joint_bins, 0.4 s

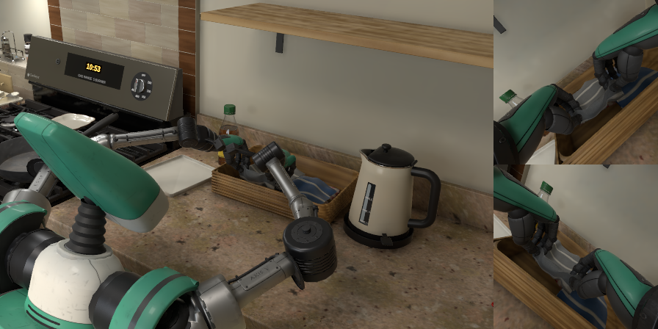R joints 130 33 -97 84 -111 48 -128, 734 -50 993, 34 18 -92, 90 21 37, 0, tips 18 46 121, 21 60 126, 4 57 123, -12 54 122, -28 57 109. L joints 129 34 -95 84 69 -49 50, 734 54 994, 34 -19 -92, -90 21 -37, 0, tips 15 -43 123, 22 -57 125, 4 -56 125, -12 -52 122, -27 -53 109. Torso joints 101. Base. Camera -421 -690 1638, 77 48 -42, 55 -83 4

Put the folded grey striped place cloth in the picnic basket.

129 128 128 129 128 129 128 0 126 112 137 129 137 132 128 131 130 128 130 128 128 130 128 128 128 128 129 128 127 128 26 126 146 134 128 117 131 128 120 130 128 122 128 128 122 128 128 128 128 128
